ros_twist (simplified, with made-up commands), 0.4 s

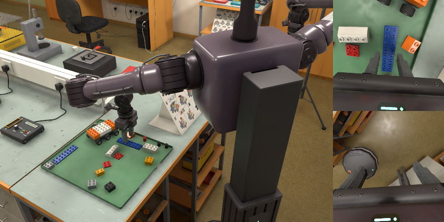R 389 -475 302, 0 0 -100, 0 -100 0, 110. L 406 324 48, 0 1 -100, 68 -73 0, 37. Base. Camera -724 498 970, 78 -25 -57, -32 -95 -3

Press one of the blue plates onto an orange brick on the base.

right_twist: {linear: {x: 0.000, y: 0.000, z: 0.000}, angular: {x: 0.00, y: 0.00, z: 0.00}}
right_gripper: {position: 0.110}
left_twist: {linear: {x: -0.002, y: -0.005, z: -0.044}, angular: {x: 0.00, y: 0.00, z: 0.00}}
left_gripper: {position: 0.037}
cmd_vel: {linear: {x: 0.000, y: 0.000}, angular: {z: 0.000}}
